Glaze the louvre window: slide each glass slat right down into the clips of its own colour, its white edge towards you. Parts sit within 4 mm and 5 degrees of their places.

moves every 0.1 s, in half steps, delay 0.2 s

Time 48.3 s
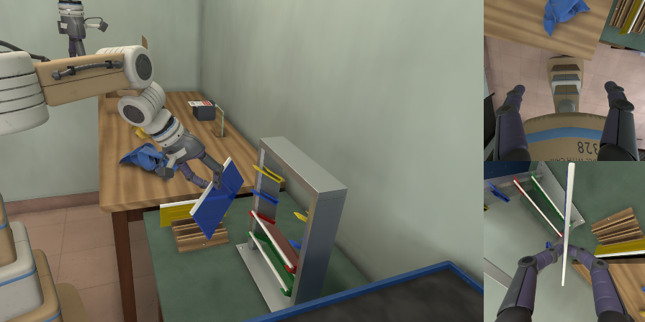C526 R493589404559578522420551533000t500493645i500508646e427529340 L389552485500600500560500420126t500575646i500426647e326481494

R517484471490468478500
R519484470492468477500
R519484470492468479500
R519486470490468480500
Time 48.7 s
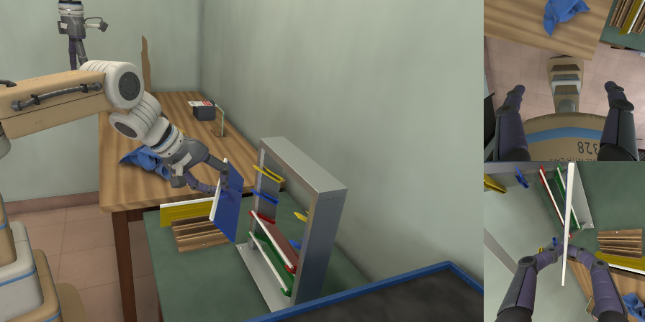C526 R497586399564571530423563513000t500494645i500508646e422534333 L389552485500600500560500420126t500575646i500426647e326481494

R521488471490468478500
R524488473492468477500
R525494479493472481500
R527502486493478483500
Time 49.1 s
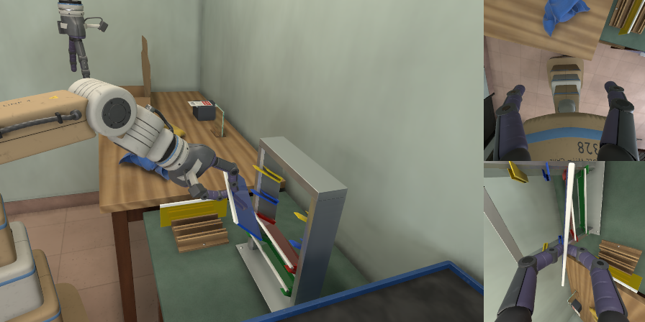C526 R502584393565564541433574491000t500494645i500508646e416539326 L389552485500600500560500420126t500575646i500426647e326481494

R524508498495488489500
R519508503
hold
R498498501
